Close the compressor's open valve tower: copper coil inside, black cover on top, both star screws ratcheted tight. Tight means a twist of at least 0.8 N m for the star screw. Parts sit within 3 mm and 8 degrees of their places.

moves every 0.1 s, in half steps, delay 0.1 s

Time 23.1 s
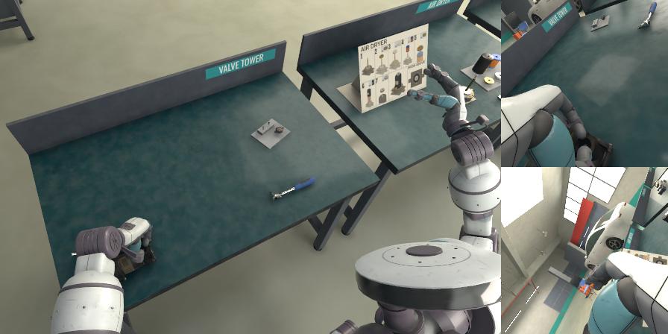C554 R643672460423489563564496577119t521486652i530630654m506630655e718779374 L429767360502599489479489403008t524464634i527428635m508444578e435711231

Lt500506500i498490500m500501504
Lt500505500i498487500m500501507
Lt500502500i499488500m500500507
Lt500499499i499492500m500500508
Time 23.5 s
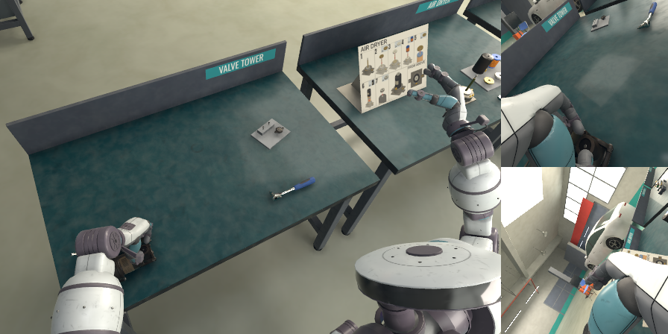C554 R643672459423489563564496577119t521486652i530630654m506630655e718779374 L429767360502599489479489403018t524469634i526417635m508445583e435711231

Li500497500m500500507
Li500503501m500501506
Lt500499500i500505500m500501504
L500498500
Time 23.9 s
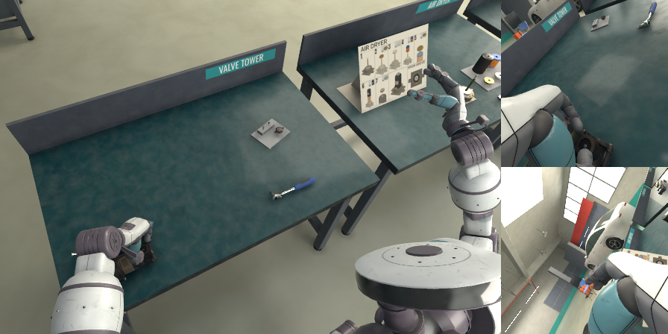C554 R643672460423489563564496577119t521486652i530630654m506630655e718779374 L429767360502599488479489403018t524468633i525414635m508445591e435711231

L500486500i500502500m500500501
L500470500
L500462500
L502464499
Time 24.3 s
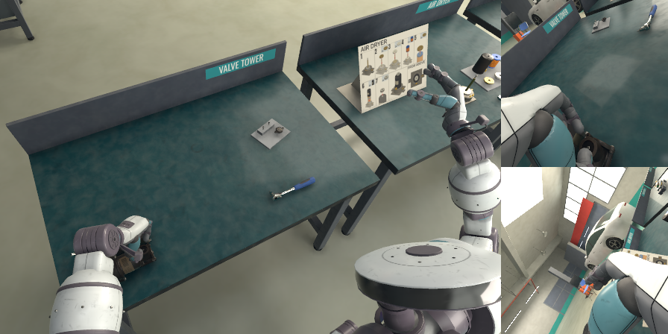C554 R643672460423489563564496577119t521486652i530630654m506630655e718779374 L429763360502599489479489403015t524467633i525417635m508446593e435710231

L500478500
L500492500
hold
L500500500
hold
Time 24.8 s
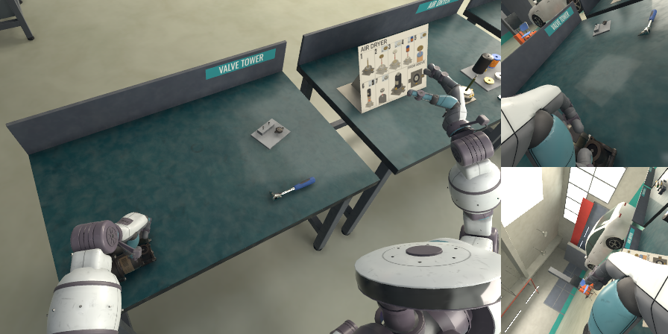C554 R643672460423489563564496577119t521486652i530630654m506630655e718779374 L429759360502599489479489403015t524467633i525417635m508446593e435709231

Lt500503504i499496506
Lt500514515i497483516
Lt501531520i496466518
Lt499539515i498461510
Lt498532505i499475502
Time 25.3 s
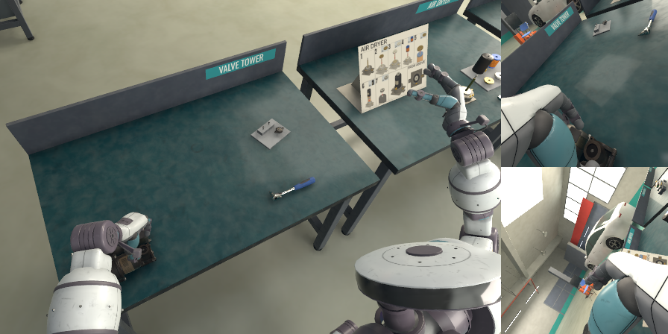C554 R643672460423489563564496577119t521486652i530630654m506630655e718779374 L429759360502599488479489403049t525487651i522391654m508446593e435709231

Lt497517499i500487499
Lt498508498
hold
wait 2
L510492512t500499500i500508502
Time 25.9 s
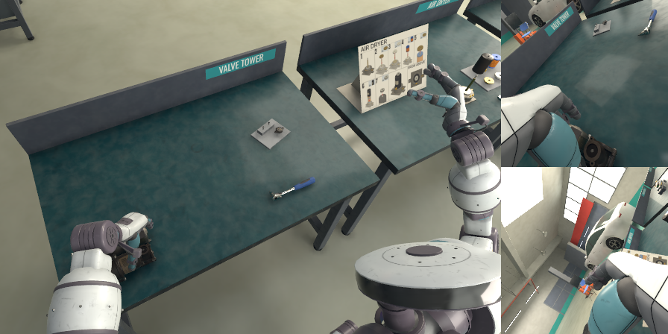C554 R643672460423489563564496577119t521486652i530630654m506630655e718779374 L429759360502599488479489403085t522513652i521371653m508446593e435709231

L524484529500500503500t500496501i500512502
L545480551502500506500t500492501i500514501
L561482569504500507500t500490501i500512500e492488556
L570492579503500510500t500489500i500511500e491488564
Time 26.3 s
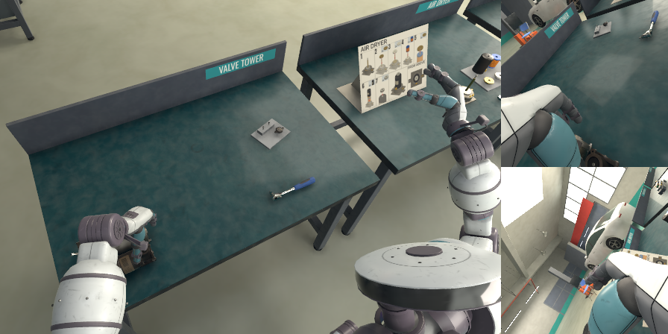C554 R643672459423489563564496577119t521486652i530630654m506630655e718779374 L433757366500599489479489403075t522510653i521383655m508446593e434709236

L573500585503502510500t500489500i500511500e492492579
L573508585505502509500t500489500i500511500e495500579
L573508585505500509500t500489500i500511500e498498579
L574512581505500509500t499489500i500511500e501500587
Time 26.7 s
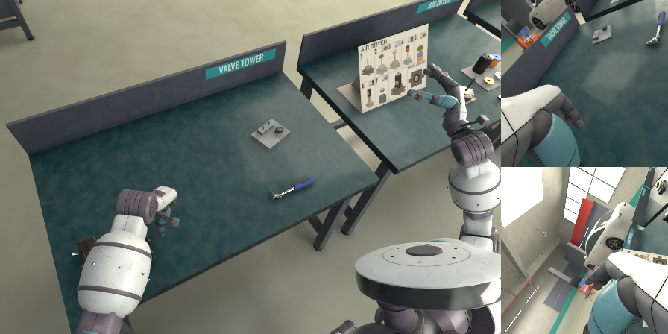C554 R643672460423489563564496577119t521486652i530630654m506630655e718779374 L448756384493599491479490403055t522496653i521397654m508446593e433707252

L574510584506500511500t500489500i501511500e504498587
L573508585506502511500t499489500i500505500e508498589
L574510584505502509500t500490500i500504500e513498595
L573510583505500509500t500501500i499500500e516498593
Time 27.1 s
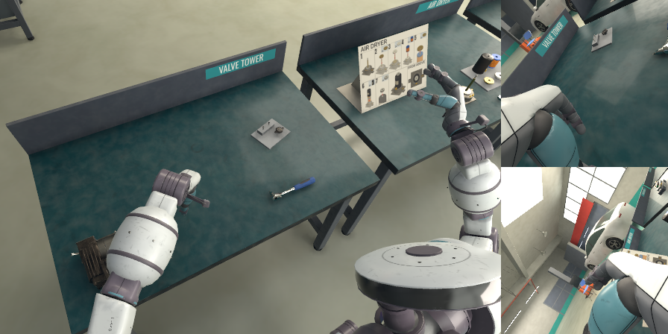C554 R643672460423489563564496577119t521486652i530630654m506630655e718779374 L463758402486599494480492402035t521483653i522409654m508446593e433707271

L573510583505500509500t501499500i501505500m500500499e522498596
L574508584506500511500i500501500m500499500e527498599
L573508585506500511500t500495500i500501500m500500501e531498598
L574512584506502511500t500495500m500500501e537500599
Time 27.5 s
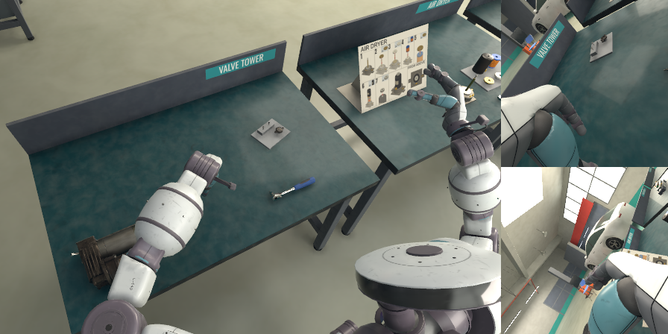C554 R643672459423489563564496577119t521486652i530630654m506630655e718779374 L479760420480598497480493402031t522480653i522411654m509446592e438706292

L571510584505502509500t500495500e540500594
L573510583505502509500i500504500m500500499e546500594
L573510583506500511500t500499500i500500501m500500499e553500596
L574510584506500511500t500498500i500501500e556502591
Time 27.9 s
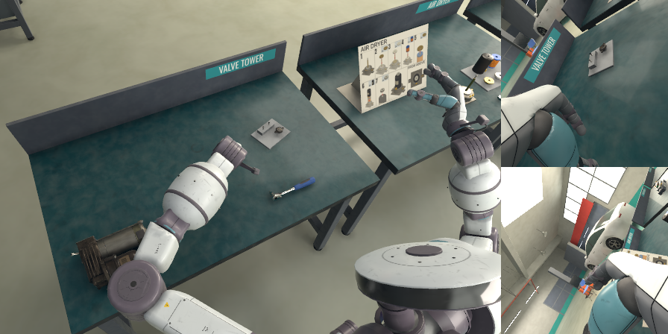C554 R643672460423489563564496577119t521486652i530630654m506630655e718779374 L494762438474596500480494402026t522475653i522411655m509446593e447706313

L571510584505500509500t500499500i500498500m500500501e562502591
L571510584505502509500m500500501e567502588
L573510583506502511500i500499500e571502584
L573508583506500511500e577500582
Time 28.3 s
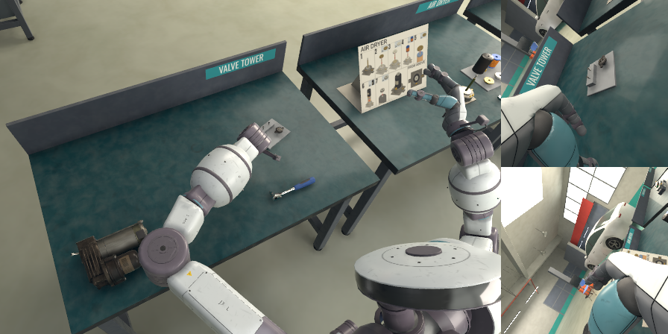C554 R643672460423489563564496577119t521486652i530630654m506630655e718779374 L509765456467594502480495402025t522474653i522411655m509446593e460706333

L571512584506500511500e582504578
L573510585506502511500e586506574
L573510585506502511500e592506572
L571510584506502511500e596506566
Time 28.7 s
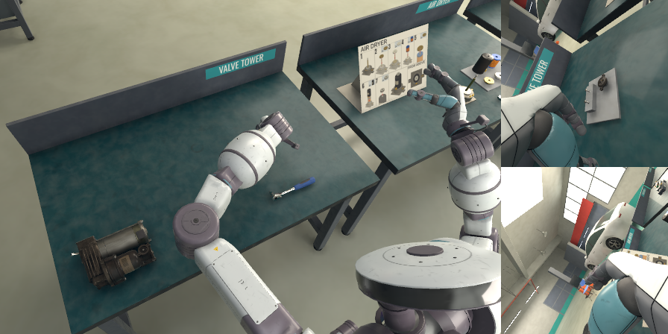C554 R643672460423489563564496577119t521486652i530630654m506630655e717779374 L524766474460592505480497402025t522473653i522411655m509446593e478706350

L570510582505500509500e603508563
L567508579505500509500t499500500e607508558
L564510575506502511500e603522550
L550508558e582534534
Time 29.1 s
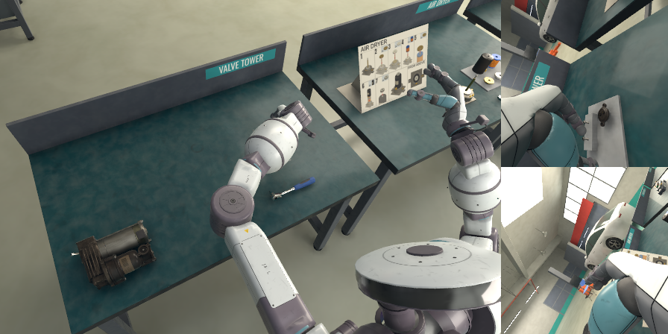C554 R643672460423489563564496577119t521486652i530630654m506630655e718779374 L539768492455589507480498402025t522473653i522411655m509446593e500708364

L532508539504500505500e558528520
L511502520
hold
hold
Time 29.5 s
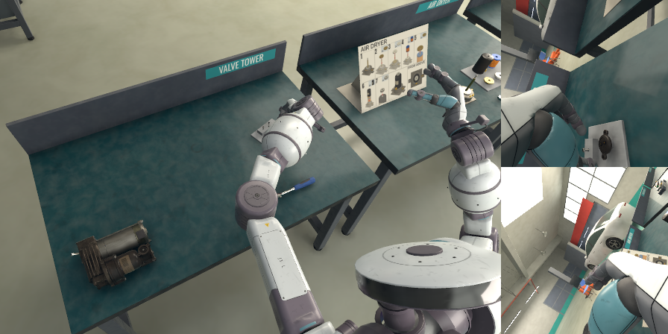C554 R643672460423489563564496577119t521486652i530630654m506630655e718779374 L547770501451587509480499402025t521473653i522411655m509446593e514713370

hold
hold
L500500500
L503506497
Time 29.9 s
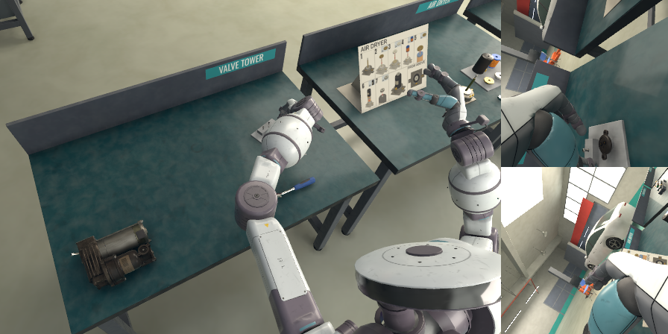C554 R643672460423489563564496577119t521486652i530630654m506630655e718779374 L547770501451587510479500402025t521473653i522411655m509446593e514713370

L511520494
L512528493501502502500
L510528497
L504526499
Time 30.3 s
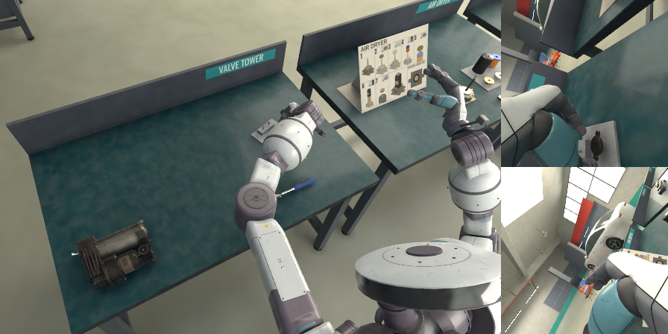C554 R643672460423489563564496577119t521486652i530630654m506630655e718779374 L549774500451586511479500402025t521473653i522411655m509446593e514715370

L502526499
L499518498
L498508501
hold
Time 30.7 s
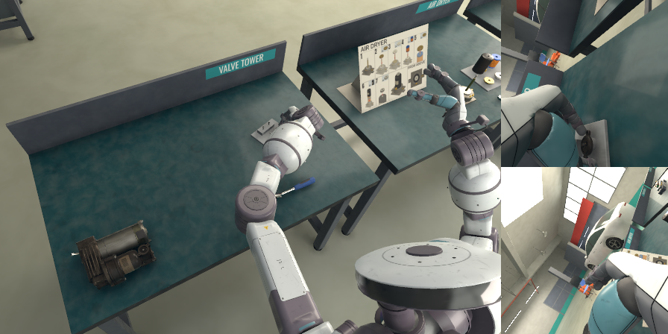C554 R643672460423489563564496577119t521486652i530630654m506630655e718779374 L549778500451586511479500402025t521473653i522411655m509446593e514718370

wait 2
Lt500496500i500504500
Lt500495500i500505500
Lt500495500i500505500
Lt500496500i501505500
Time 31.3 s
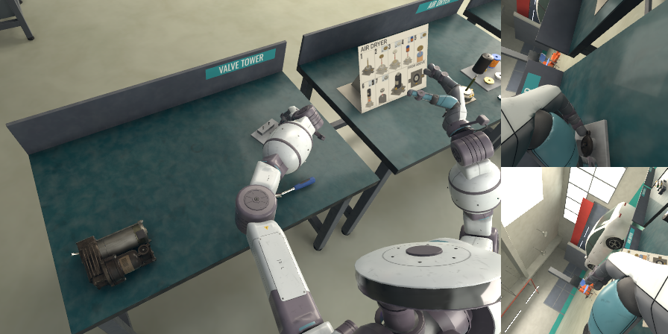C554 R643672460423489563564496577119t521486652i530630654m506630655e718779374 L549778500451586511479500402021t521471653i522413655m509446593e514718370

Lt500496500i501505500
Lt500496500i501505500
Lt500496500i500505500
Lt500496499i500505499m500500499
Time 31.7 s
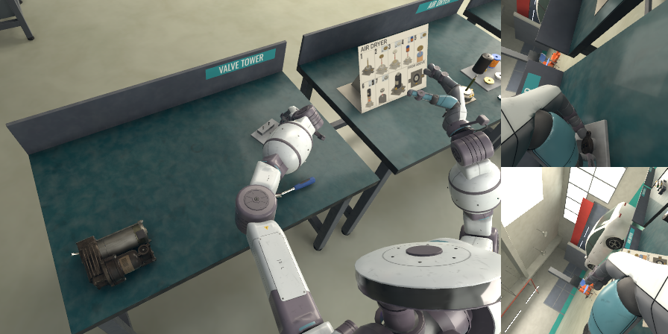C554 R643672460423489563564496577119t521486652i530630654m506630655e718779374 L549778500451586511479500402015t521467653i523418655m509446593e514718370

Lt501491497i501510497m500500496
Lt501486496i502514496
Li502513496m500500496
Lt501486497i502514497m500500496
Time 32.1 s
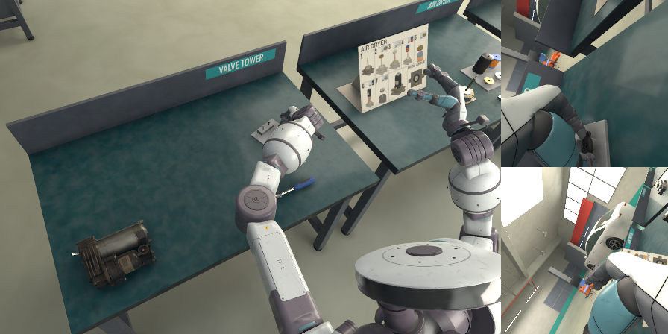C554 R643672460423489563564496577119t521486652i530630654m506630655e718779374 L549778500451586511479500402013t522466653i523420655m509446590e514718370

Lm500500496
Lm500500496
hold
Li502514496m500500496
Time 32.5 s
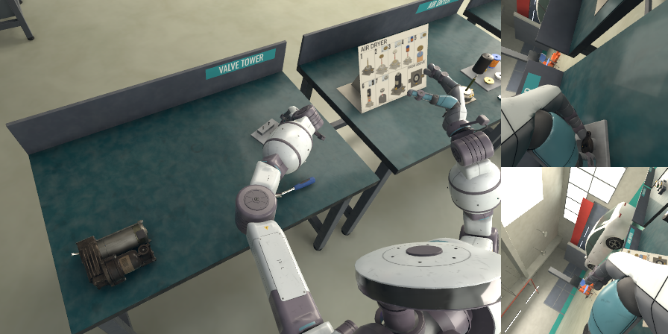C554 R643672459423489563564496577119t521486652i530630654m506630655e718779374 L549778500451586511479500402012t521465653i523420655m509445586e514718370

L499492498
L499478498m500500496
L491470489500498500500
L478472474m500499497e460478486
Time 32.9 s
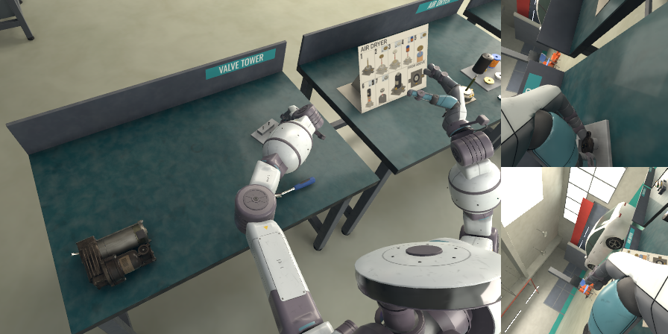C554 R643672460423489563564496577119t521486652i530630654m506630655e718779374 L549776500451586511479500402012t521466653i523420655m509445582e514717369

L459480453500496500500e432480473
L443486433499494498500e410484463
L431490422499494498500e398490452
L427488417499494498500e400490445
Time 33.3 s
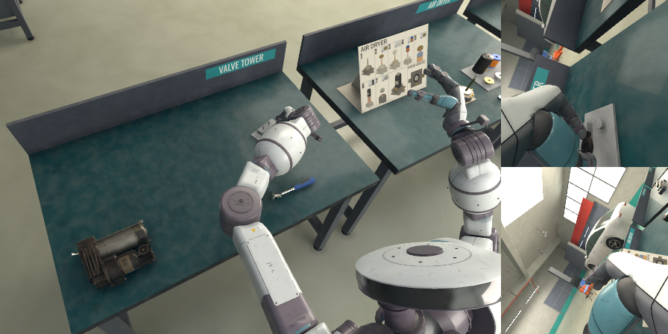C554 R643672460423489563564496577119t521486652i530630654m506630655e718779374 L541771491450586510481501402013t521466653i523420655m509444579e500713364

L429488416497492500500e408488441
L427490415497492500500e412490440
L427492415497492500500e417492436
L426488416497492500500e421490432
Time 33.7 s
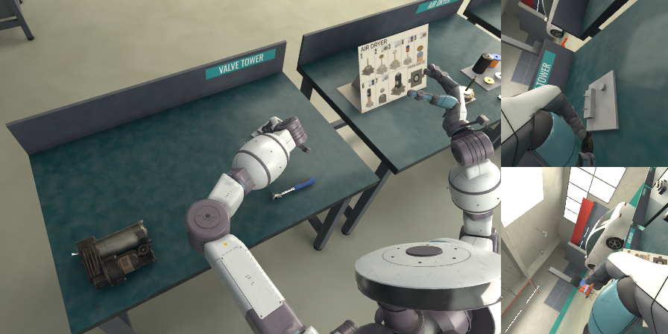C554 R643672459423489563564496577119t521486652i530630654m506630655e718779374 L526769473450586508486501401013t521466653i523420655m509444579e480711352

L426486416498492501500e426488432
L427490415497492500500e429490429
L429490416497492500500e432490424
L427488417499494498500e435490421
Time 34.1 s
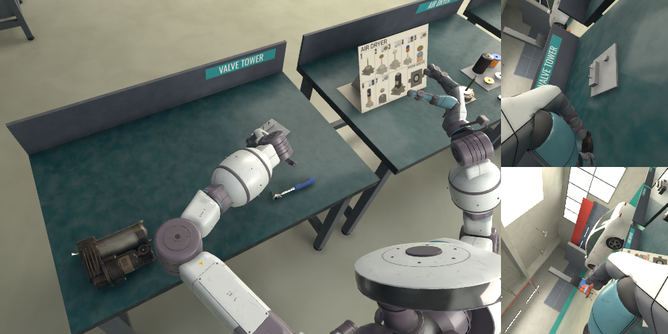C554 R643672459423489563564496577119t521486652i530630654m506630655e718779374 L511767455450586505491501400013t521466653i523420655m509444579e463709337

L426490416499492498500e438492419
L426492413497492500500e444494416
L426488416498492501500e448490411
L427488415498492501500e451492408
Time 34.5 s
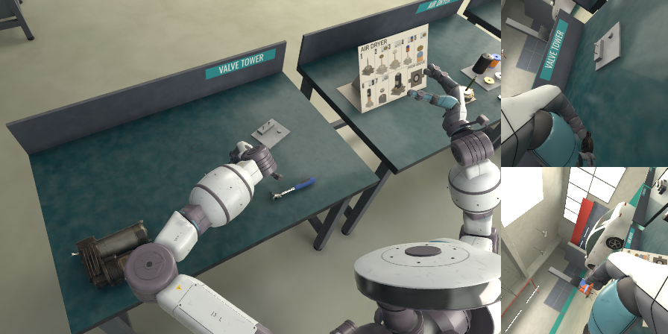C554 R643672460423489563564496577119t521486652i530630654m506630655e718779374 L496764437450587503495501400013t521466653i523420655m509444579e450707319

L427490415497492500500e456494412
L427488417497494500500e458494405
L427490417497494500500e463494401
L429488416500492500500e469492402
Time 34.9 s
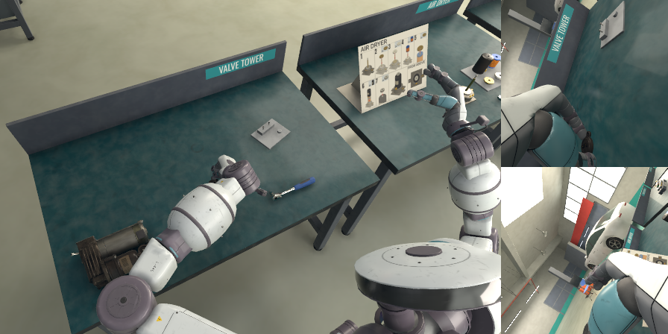C554 R643672460423489563564496577119t521486652i530630654m506630655e718779374 L480762419450586500500500400013t521466653i523420655m509444579e440706299

L427490415500492500500e474496402
L426488416499492498500e478496397
L427486417499492498500e483494397
L429490416497492500500e486494395
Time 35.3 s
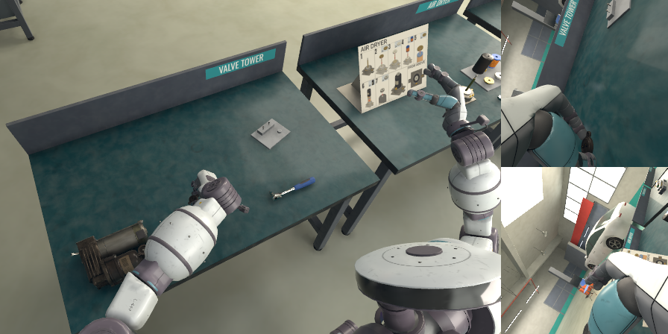C554 R643672460423489563564496577119t521486652i530630654m506630655e718779374 L465759400450587498505501400013t521466653i523420655m509444579e434705277

L429490416498494501500e492500395
L427488417500494500500e497500392
L427490415500492500500e503500397
L427490415498492501500e507502398
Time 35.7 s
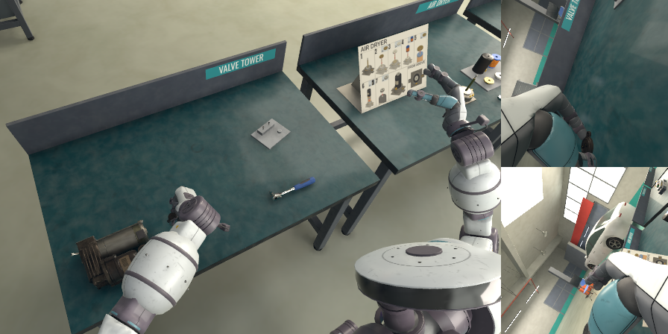C554 R643672460423489563564496577119t521486652i530630654m506630655e718779374 L450757382450587496510501400013t521466653i523420655m509444579e433705254

L430498418497494500500e511506403
L432510424499494498500e515504408
L444514435500494500500
L458512452
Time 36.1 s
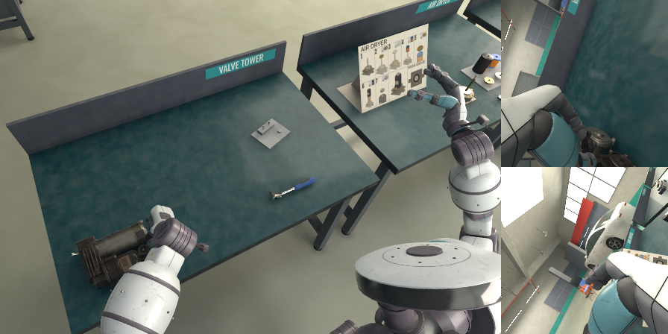C554 R643672459423489563564496577119t521486652i530630654m506630655e718779374 L435756365450587493514500401013t521466653i523420655m509444579e435706232

L477508472498498501500
L491502489
hold
hold
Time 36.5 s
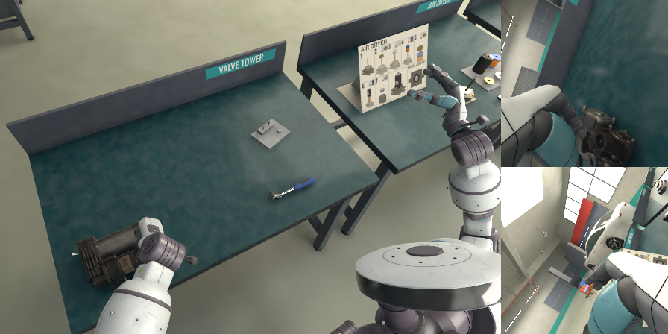C554 R643672459423489563564496577119t521486652i530630654m506630655e717779374 L429758358450586492516500401013t521466653i523420655m509444579e437707224

hold
L498502501
L501508504
L504510505
L504510505
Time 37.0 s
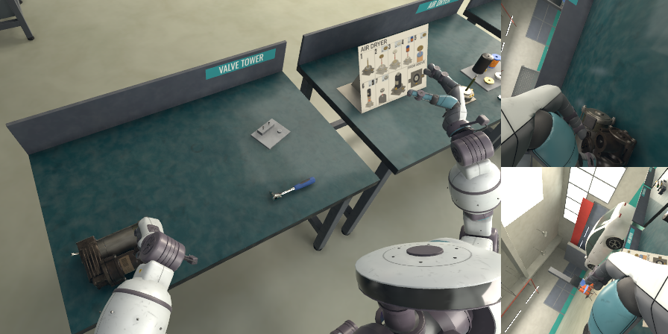C554 R643672459423489563564496577119t521486652i530630654m506630655e717779374 L429758358450586491516500401013t521466653i523420655m509444579e437707225

L504510505
L504510505
L504510505
L502510506
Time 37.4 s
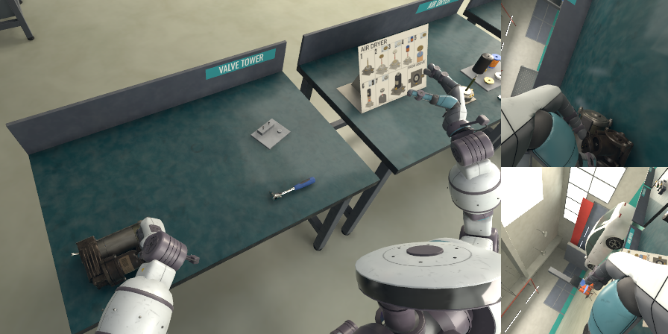C554 R643672459423489563564496577119t521486652i530630654m506630655e717779374 L430761359450586491517500401013t521466653i523420655m509444579e436707226

L501510504
L501510502
L501510502502500499500
L501512502
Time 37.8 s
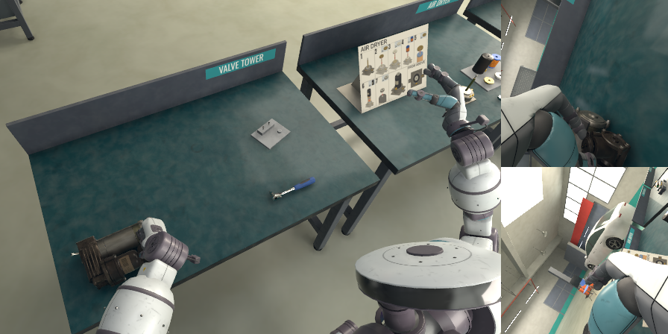C554 R643672460423489563564496577119t521486652i530630654m506630655e717779374 L430763360450586491517500401013t521466653i523420655m509444579e436708227

L500510500
hold
L500500500
hold
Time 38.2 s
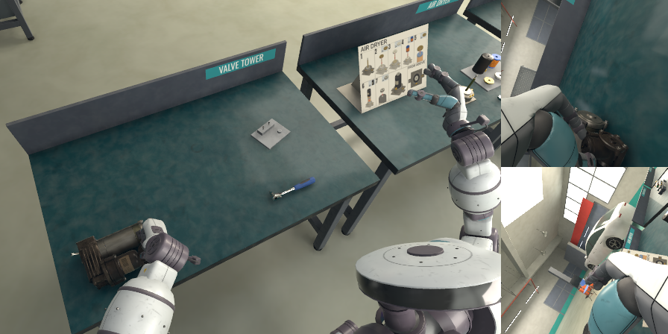C554 R643672459423489563564496577119t521486652i530630654m506630655e717779374 L430764360450586492517500401013t521466653i523420655m509444579e436708227

hold
hold
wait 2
Lt501492499i501508498
Lt500499500i500501500
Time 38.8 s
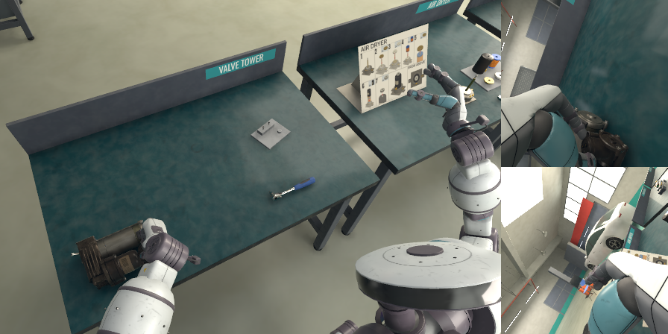C554 R643672460423489563564496577119t521486652i530630654m506630655e717779374 L430764360451587492516500401013t521466653i523420655m509444579e436708227

Lt500501500i500499500
hold
Lt500501500i500499500
hold
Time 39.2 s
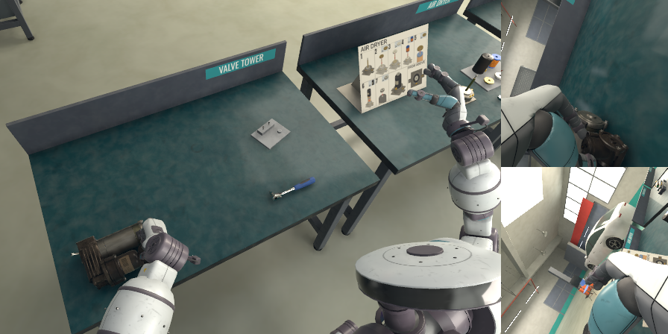C554 R643672460423489563564496577119t521486652i530630654m506630655e717779374 L430764360451587492516500401016t520468653i523419655m509444579e436708227

Lt500504500i499496500
Lt501507499i499491499m500501506
Lt501506500i499493499m500500507
Lt501502500i500496500m500499509
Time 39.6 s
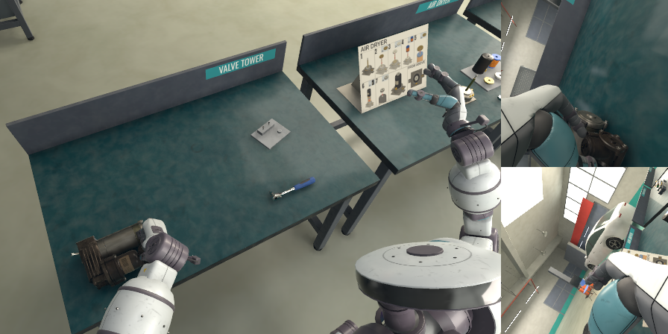C554 R643672460423489563564496577119t521486652i530630654m506630655e717779374 L430764360451587492516500401023t521472653i522413655m509445581e436708227

Lm500500508
Li500501500m500501506
Lt500499500m500500503
Lm500500502
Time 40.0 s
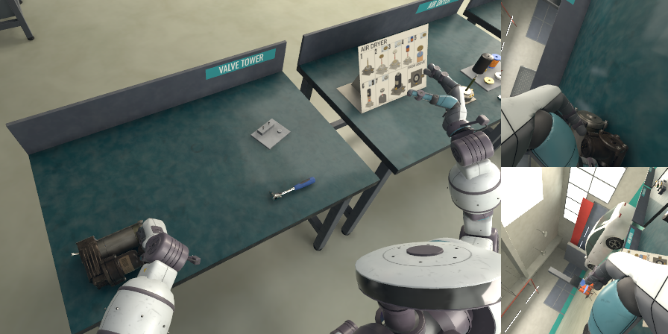C554 R643672460423489563564496577119t521486652i530630654m506630655e717779374 L430764360451587492516500401024t521473653i522411655m509445591e436708227

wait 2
L500494500m500500501
L500480500
L500470500
L500468500
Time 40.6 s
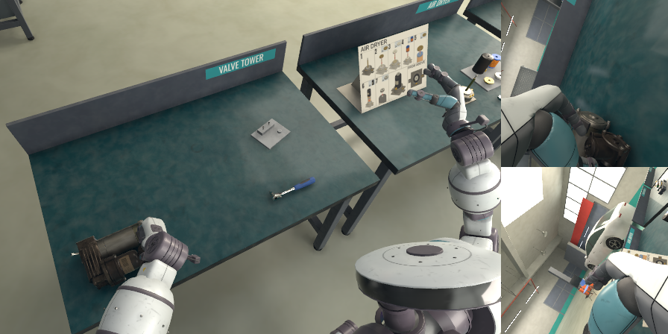C554 R643672460423489563564496577119t521486652i530630654m506630655e717779374 L430761360450586492516500401024t521473653i522411655m509445593e436708227

L502476499
L500488500
hold
L500500500
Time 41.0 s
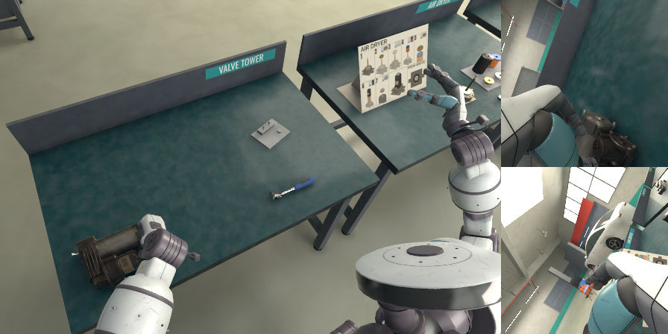C554 R643672459423489563564496577119t521486652i530630654m506630655e717779374 L430757360450586492516500401024t521473653i522411655m509445593e436707227

hold
Lt500501500i500499500
Lt500508502i499489502
Lt500523502i499476502
Lt500533500i499469500
Lt500533497i500470496
